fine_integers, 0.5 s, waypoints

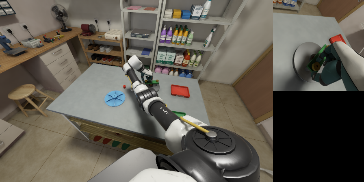R 560 -472 920, -7 2 -100, -25 -97 0, 16, tips 15 25 124, 16 69 126, 7 43 74, -10 41 66, -21 39 59. Base. Head -33 45. Camera 76 -49 1460, 57 -38 -73, -54 -84 1
55956,-47180,91983,-31066,3873,1101,1628,1491,2459,12416,1562,6866,12552,653,4308,7408,-953,4060,6594,-2127,3923,5928,0,0,0,-5756,7838

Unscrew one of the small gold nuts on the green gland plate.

55984,-47240,92000,-31270,1679,2168,960,1491,2859,12416,1462,6366,12552,649,4314,7388,-954,4063,6610,-2085,3947,5851,11,5,2,-5751,7836
